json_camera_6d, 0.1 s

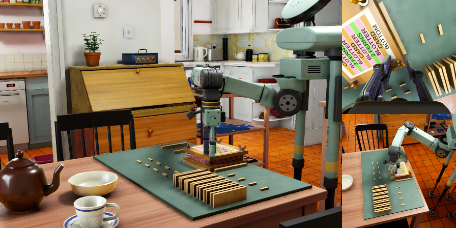R 139 125 1434, 1 99 16, 7 16 -98, 38. Base. Camera 1199, -2 -99 -16
{"arm": {"position": [0.139, 0.125, 1.434], "rotation": [0.997, -0.026, 0.070, 0.074, 0.163, -0.984], "gripper": 0.038}, "base": [0.000, 0.000, 0.000]}

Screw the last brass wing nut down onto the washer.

{"arm": {"position": [0.138, 0.125, 1.434], "rotation": [0.822, -0.105, 0.559, 0.569, 0.125, -0.813], "gripper": 0.038}, "base": [0.000, 0.000, 0.000]}
